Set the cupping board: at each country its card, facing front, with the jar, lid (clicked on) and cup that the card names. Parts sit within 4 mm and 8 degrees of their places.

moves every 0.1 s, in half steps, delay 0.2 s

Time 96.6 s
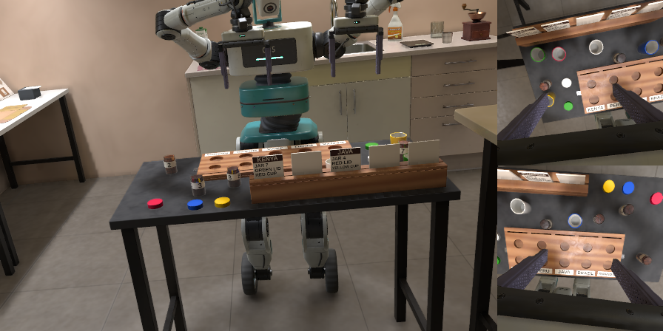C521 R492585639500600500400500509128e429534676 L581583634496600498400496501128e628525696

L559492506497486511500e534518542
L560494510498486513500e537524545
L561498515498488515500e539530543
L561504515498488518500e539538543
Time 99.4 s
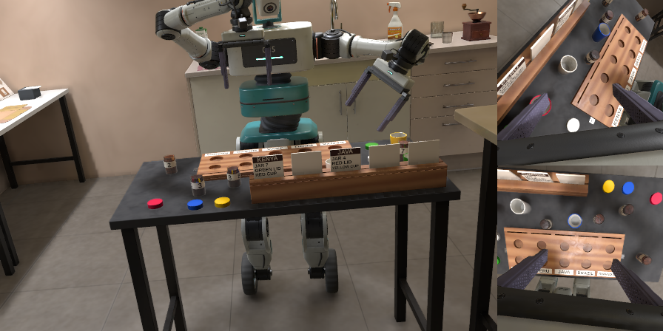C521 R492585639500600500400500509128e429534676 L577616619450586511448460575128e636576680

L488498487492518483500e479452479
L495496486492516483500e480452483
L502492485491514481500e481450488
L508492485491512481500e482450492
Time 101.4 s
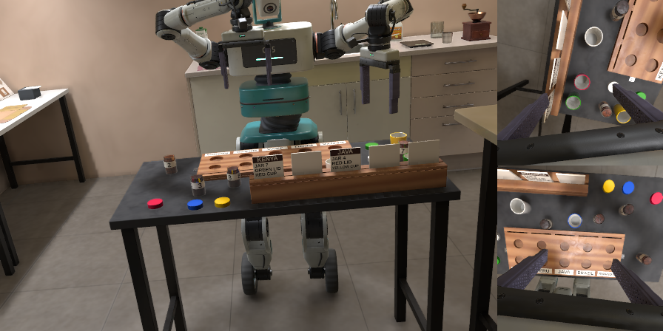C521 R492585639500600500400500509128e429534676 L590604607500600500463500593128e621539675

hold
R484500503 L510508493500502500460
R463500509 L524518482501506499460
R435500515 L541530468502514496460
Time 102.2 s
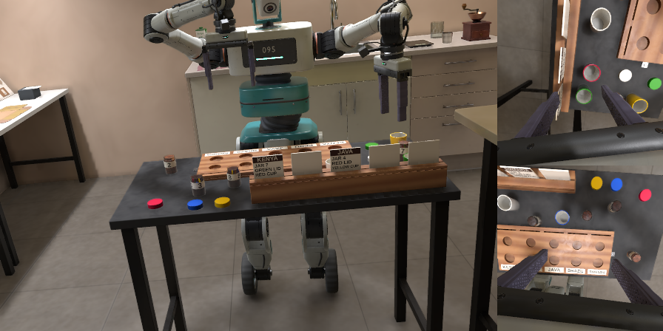C521 R473585643500600500400500509128e413538683 L602613598504600502479499598064e618546669

R398500524 L564544451500530492500
R398500524 L549534462499520493500
R397500522e447512564 L531522475
R400500523e454508565 L516510488
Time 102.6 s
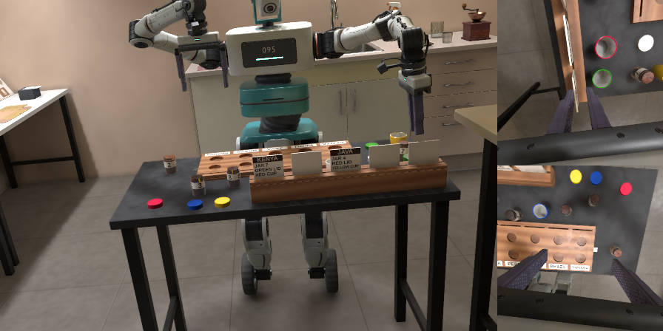C521 R451586647501600500400501509128e398542695 L615622588510600501499499600025e612554662

R400498523e458518559
R400500523
R405500520 L499498499499502499500
R428500516
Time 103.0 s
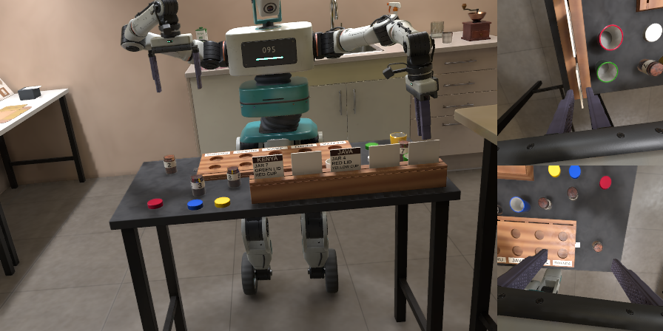C521 R429585652501600500400501509128e388546709 L617624587510599501500499600025e611555661

R453500510
R477500504
hold
hold
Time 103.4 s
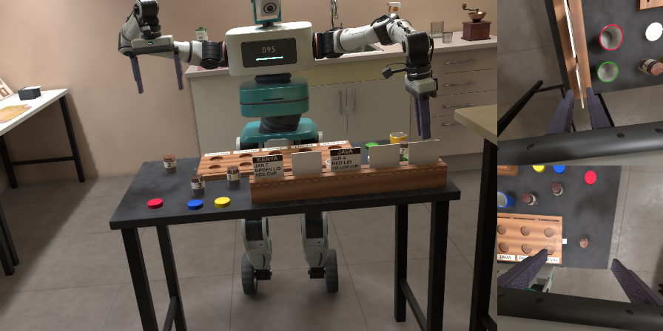C521 R417585655500600500400500509128e384550714 L617624587511599500501500600025e611555662

hold
L501510501
L501522501
L501534501
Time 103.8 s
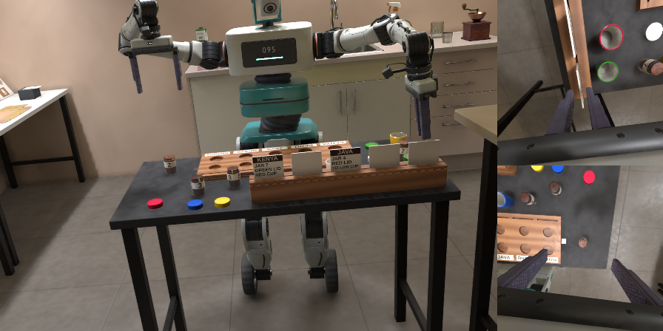C521 R417585655500600500400500509128e384550714 L617624587511599500501500600025e612555662

L500538500
L500534500
L500524500
L500512500
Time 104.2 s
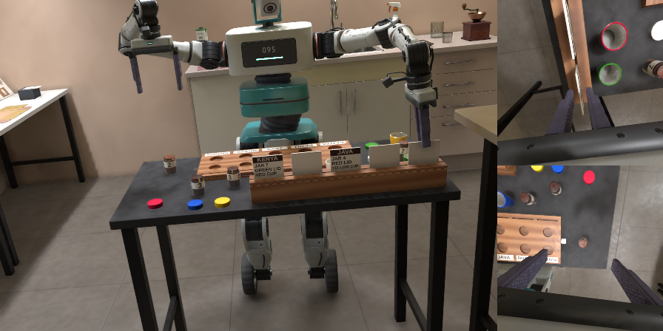C521 R417585655500600500400500509128e384550714 L618632587511599500501500600025e613559662

hold
hold
L500500500500500500475
hold
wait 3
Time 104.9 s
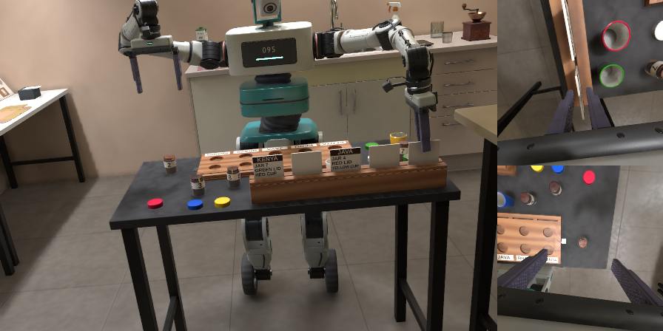C521 R417585655500600500400500509128e384550714 L618633587511599500501500600025e613559662

hold
hold
hold
L500482500
L497462503
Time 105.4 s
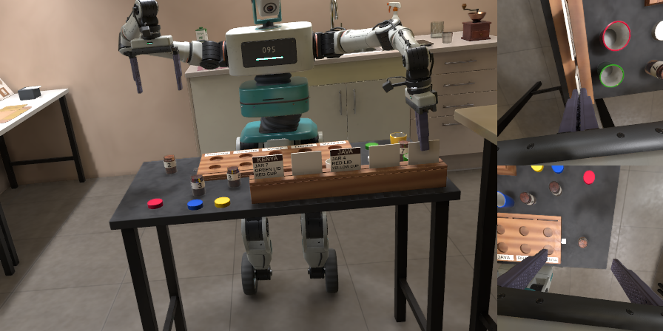C521 R417585655500600500400500509128e384550714 L618633587511599500501500600003e613559662

L478446517
L458444537
L439464555
L425488567e535470536
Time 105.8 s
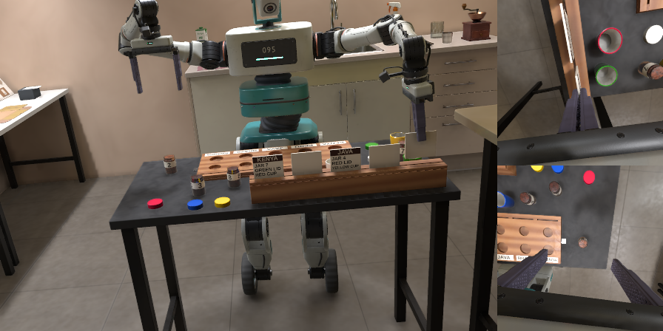C521 R417585655500600500400500509128e384550714 L613623591511599499501500600003e616553665

L418502568e524476527
L413506564e512484516
L410508559e500486506
L406506554e490486498
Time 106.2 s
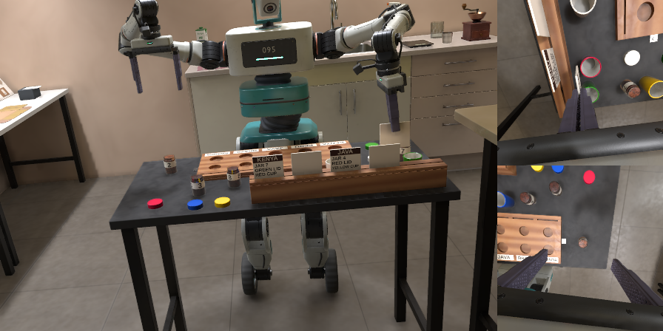C521 R417585655500600500400500509128e385550714 L595622605511599499501501600003e622548671

L402504550e481486490
L401502545e471486486
L401502543e464486481
L401502540e457486479
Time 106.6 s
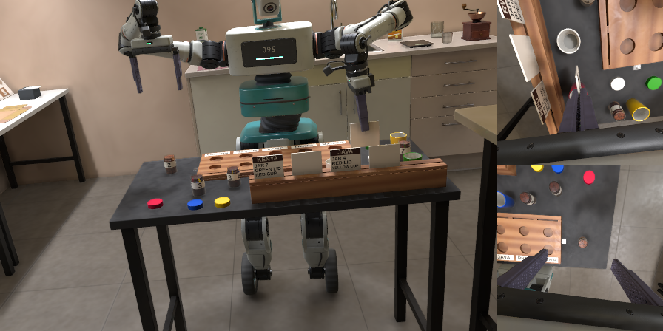C521 R417585655500600500400500509128e384550714 L575623616511599500501500600003e618544670

L400502538e449486476
L399502537e443488476
L399506534e438490475
L398508532e432492475
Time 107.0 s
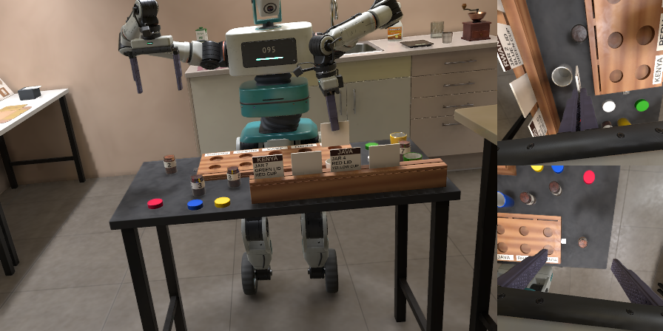C521 R417585655500600500400500509128e385550714 L553623624511599500500500600003e606541664

L398508527e425496476
L397512525e422500479
L395514524e417504483
L398514521e416508487
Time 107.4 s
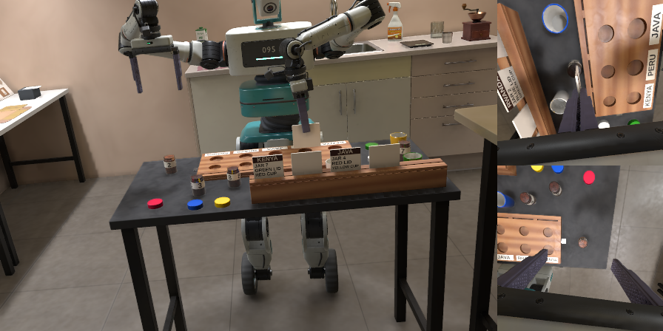C521 R417585655500600500400500509128e384550714 L530626630511599500500500600003e589541659

L397518520e414514491
L397520517e410518495
L397522517e406522500
L399526516e406528506
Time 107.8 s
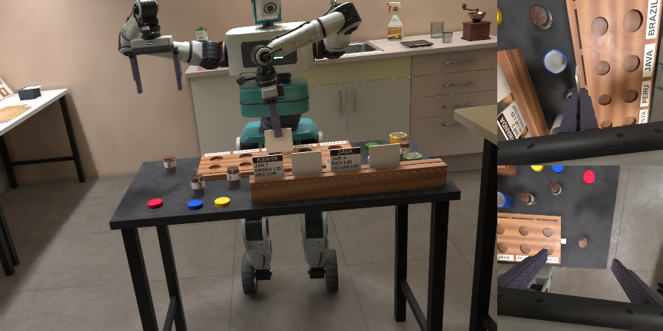C521 R417585655500600500400500509128e385550714 L508629634511599501500499600003e569544656

L403532514e412538509
L412538512e418540514
L440538508e447530513
L471534504
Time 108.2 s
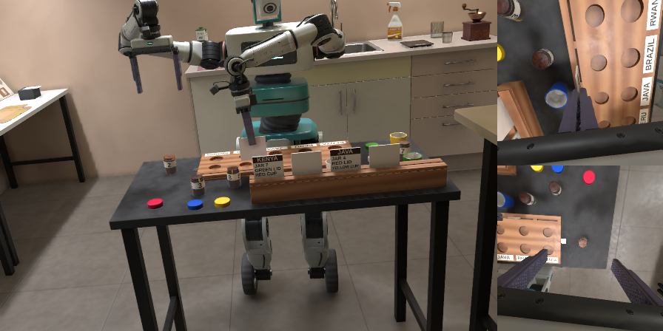C521 R417585655500600500400500509128e385550714 L485637638512599501501499600003e548551658

L492522500
L499508499
hold
hold
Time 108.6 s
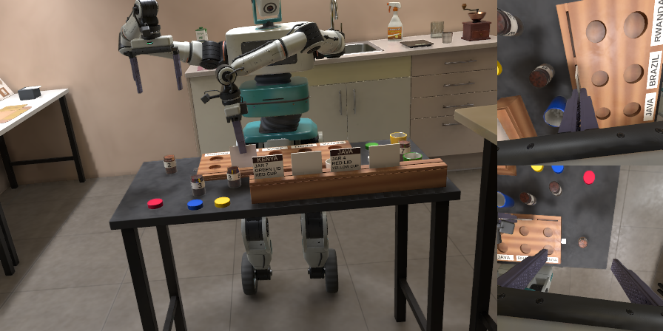C521 R417585655500600500400500509128e385550714 L482641638511599500501500600003e544555659

L501506499
L501512499500498500500
L500512497
L500508497
L500504497
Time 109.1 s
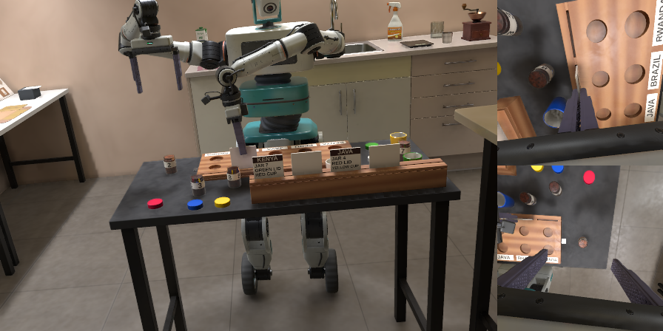C521 R417585655500600500400500509128e384550714 L483643638511599500500500600003e544556658

L500502494
L500502497
L501506499499500501500
L500512500
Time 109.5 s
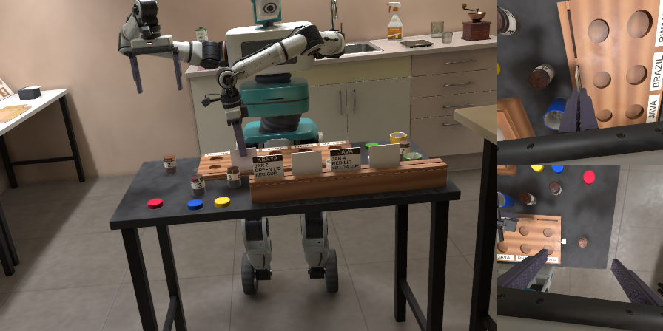C521 R417585655500600500400500509128e384550714 L483644637511599501500499600003e544557658

L501516501
L500512503
L499504501
hold
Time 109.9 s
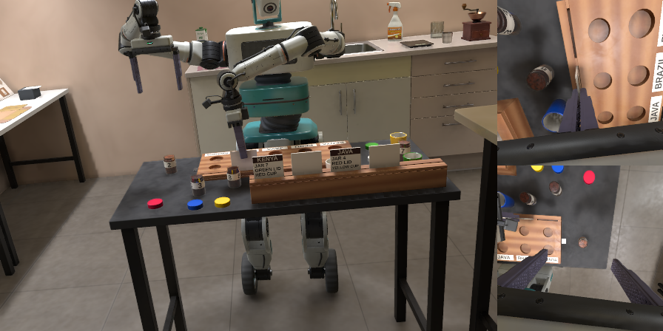C521 R417585655500600500400500509128e384550714 L483646637511599500500500600003e545558658

hold
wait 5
L499502501500500500510
hold
hold
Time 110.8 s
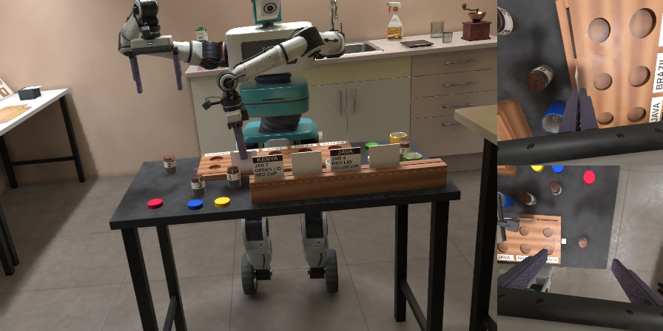C521 R417585655500600500400500509128e384550714 L483646637511599500500500600003e544558658

hold
hold
hold
hold
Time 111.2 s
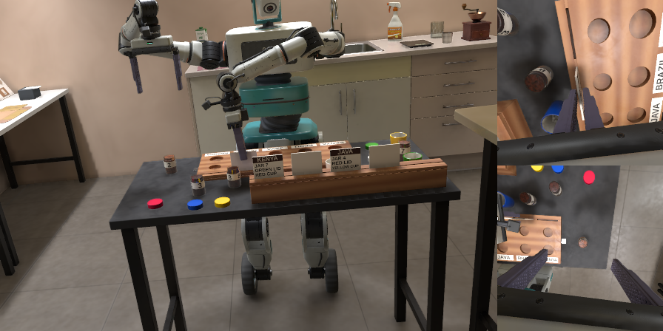C521 R417585655500600500400500509128e384550714 L482647638511599500500500600013e544558658

hold
L500482500
L501460499
L507432493500500503500e518458502
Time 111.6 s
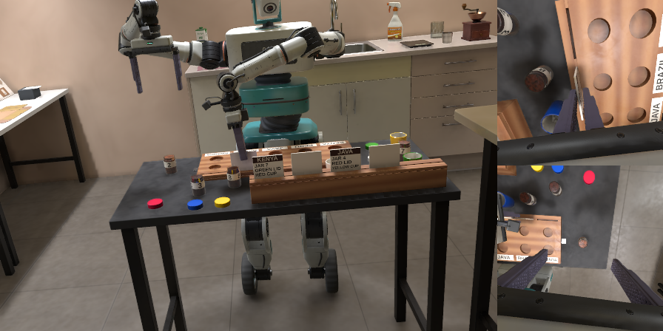C521 R417585655500600500400500509128e384550714 L482644637510599500500500600013e544557658

L514414485501500507511e533448500
L529412466501500510500
L544426450501500516500
L556446437500500518500
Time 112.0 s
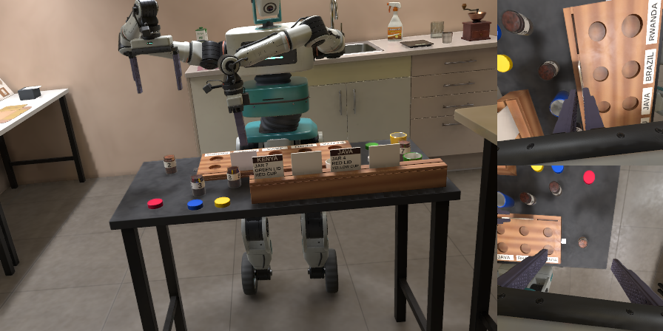C521 R417585655500600500400500509128e384550714 L486628634506600500500500600014e552548658

L563462430502500517500
L566476427501500516500e577502490
L568488426499500517500e574508493
L569496425500500518500e568518493
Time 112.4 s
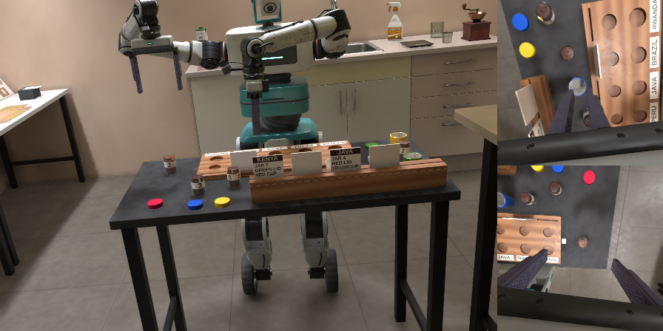C521 R417585655500600500400500509128e384550714 L501619617491600500500500600024e570546655

L568500423500500518500
L568500423499500517500
L569504425501500516500
L568510426501500516500
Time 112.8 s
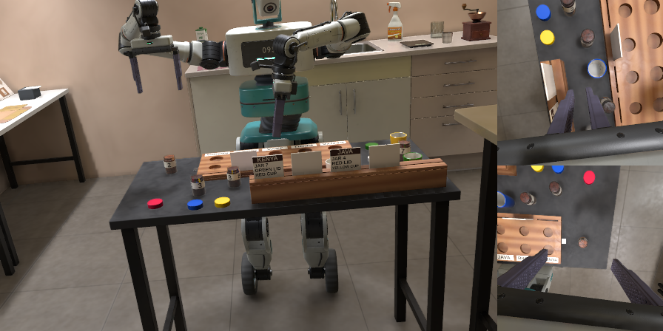C521 R417585655500600500400500509128e384550714 L514618603479598500500500600024e584552654

L565516431501500513500
L548520449498498507500
L529520469
L511512485
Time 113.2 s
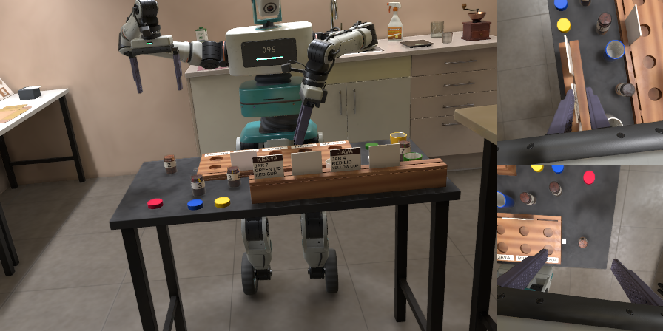C521 R417585654500600500400500509128e384550714 L528621589469595501500499600024e587559653

L502504496500500500500
hold
hold
L500510500e501496501
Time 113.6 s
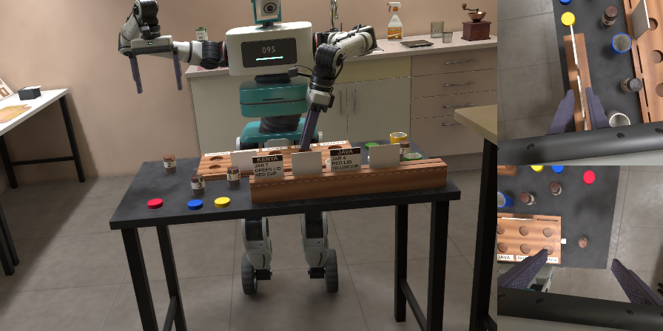C521 R417585655500600500400500509128e384550714 L530623587469595500500500600024e587561652

L503522500
L503532500
L500540500
L499536501
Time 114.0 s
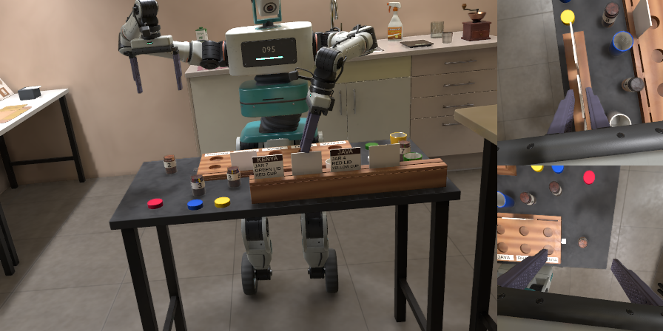C521 R417585655500600500400500509128e384550714 L530627587469595500500500600024e587562652

L500524500
L500512500
hold
hold
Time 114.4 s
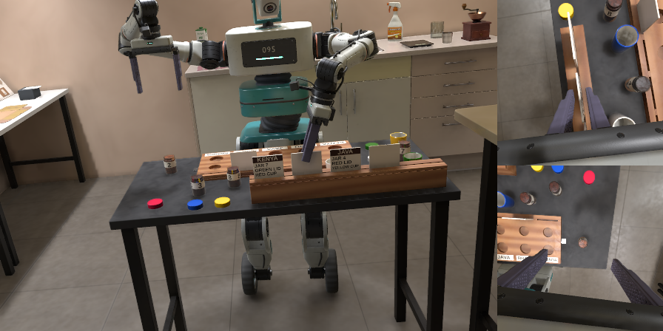C521 R417585655500600500400500509128e384550714 L530633587469595500500500600024e588565652

L500500500500500500476
hold
hold
hold
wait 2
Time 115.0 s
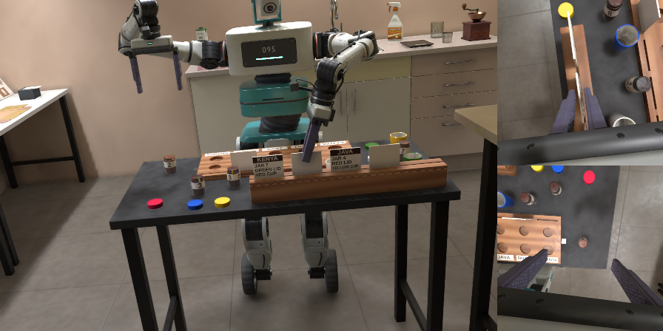C521 R417585655500600500400500509128e384550714 L530633587469595500500500600003e588565652

hold
hold
L500480500
L494462503
L469452520
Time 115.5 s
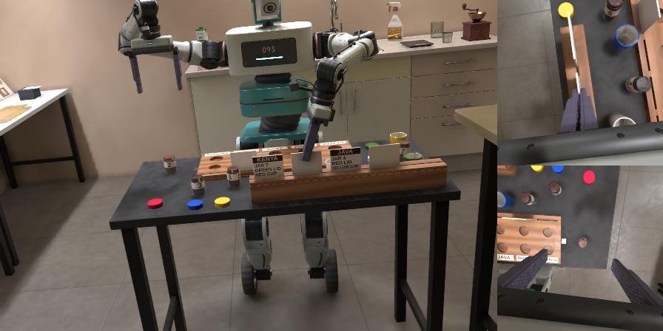C521 R417585655500600500400500509128e384550714 L530632587469595500500500600003e588564652

L441456539e494464505
L422470554e488464505
L413488562
L409500563
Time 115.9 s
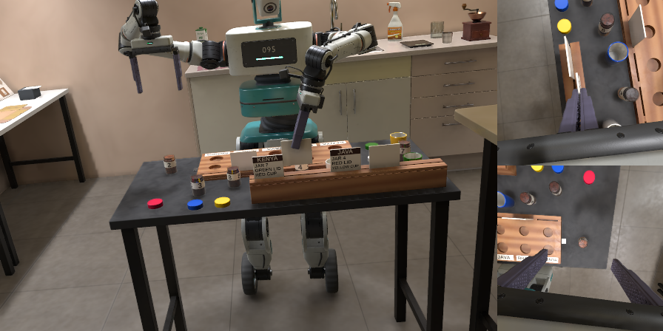C521 R417585655500600500400500509128e384550714 L516623596469595500500500600003e586557653

L409502563
L410506561e459488499
L407508561e453488502
L410510561e448492501
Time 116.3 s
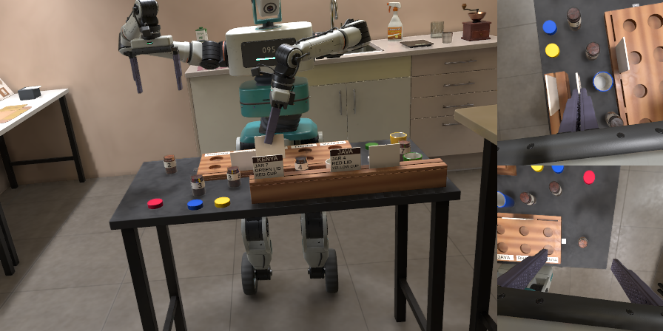C521 R417585655500600500400500509128e385550714 L496624609469595500500500600003e579555653

L410510561
L410512561
L410516561
L412522560e433502512
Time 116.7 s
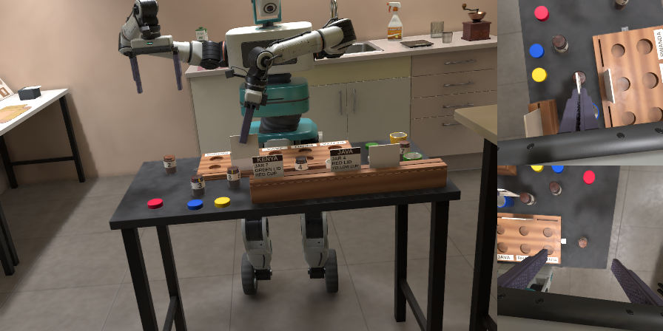C521 R417585655500600500400500509128e385550714 L476626623469595500500500600003e566554653

L413528559e428504516
L419538553
L429548547
L456544529
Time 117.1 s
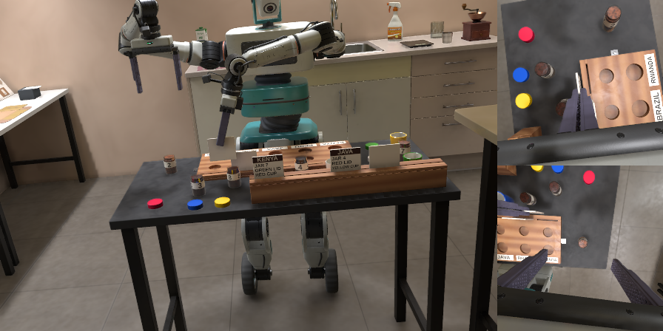C521 R417585655500600500400500509128e385550714 L458634635470595500500499600003e551556656

L481534512
L497522503
L500512500
hold
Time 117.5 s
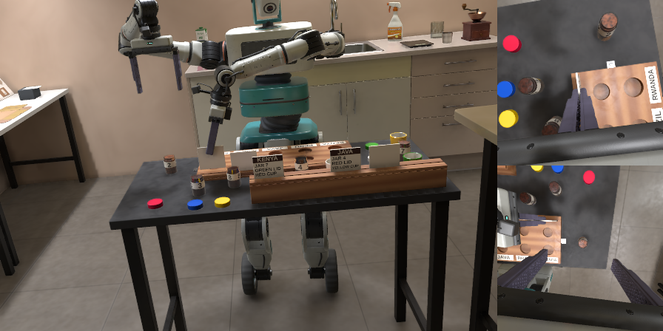C521 R417585655500600500400500509128e385550714 L453640638469595500500500600003e545561657

hold
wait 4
L503500500
hold
hold
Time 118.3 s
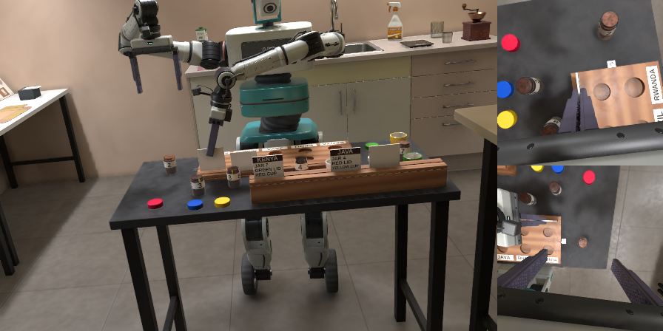C521 R417585655500600500400500509128e384550714 L454641638469595500500500600003e545561657

hold
L500506500500502500500
L499512499
L499512499
L500508500
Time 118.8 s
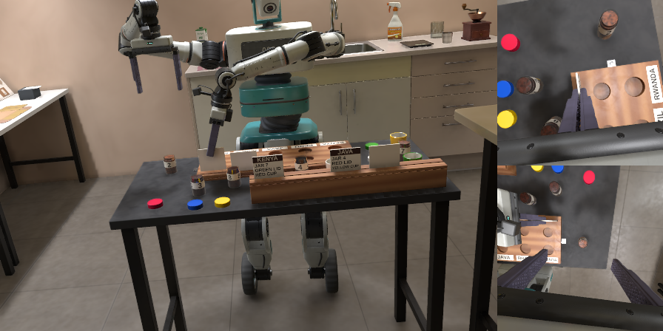C521 R417585655500600500400500509128e384550714 L454642638469595501501500600003e545562657

L500504497
L502502493
L502502496
L499506501
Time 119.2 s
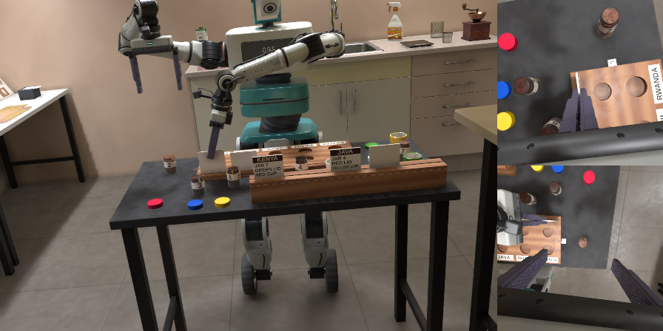C521 R417585655500600500400500509128e384550714 L454643637469595500501500600003e545563657

L498514504
L500520506e496502501
L500522506
hold
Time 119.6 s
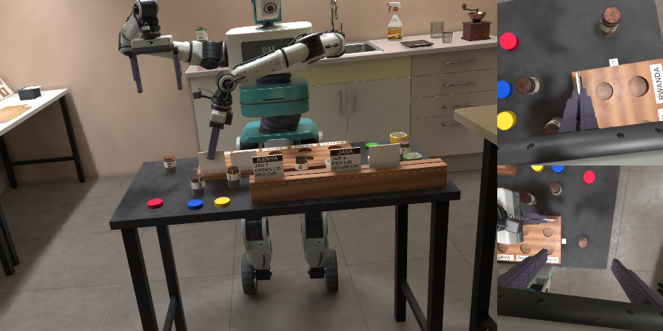C521 R417585655500600500400500509128e385550714 L454643637469595500501500600003e545563657

hold
L501504504
L501488504
L499486501
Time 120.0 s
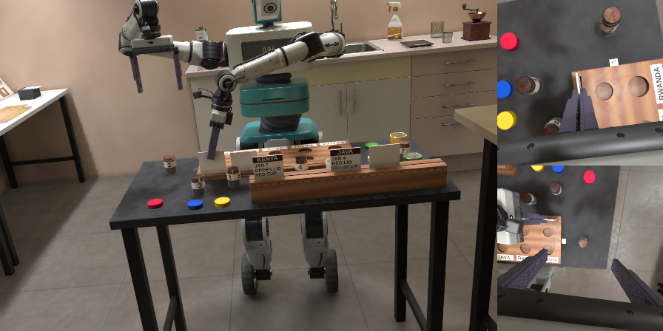C521 R417586655500600500400500509128e384550714 L454643637469595500501500600003e545562657

L499490501
hold
hold
L500504497
